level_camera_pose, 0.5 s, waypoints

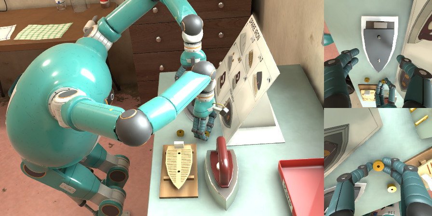R 70 814 954, 0 100 0, -58 0 -81, 21, tips 0 -20 145, 12 18 146, -12 18 146. L 48 756 1149, -2 99 -10, 100 1 -9, 88, tips 0 53 146, 12 -50 147, -12 -55 146. Base. Camera 830, -6 59 81, 100 9 0
R517704489500600500442500419021t500500500i500500500m500500500 L512689537498599490600501491088t500500500i500500500m500500500 B500500500

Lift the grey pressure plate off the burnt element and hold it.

R518704489500600500442500419023t500499500i500503500m500502500 L512689535501600499600499490094t500503500i500496499
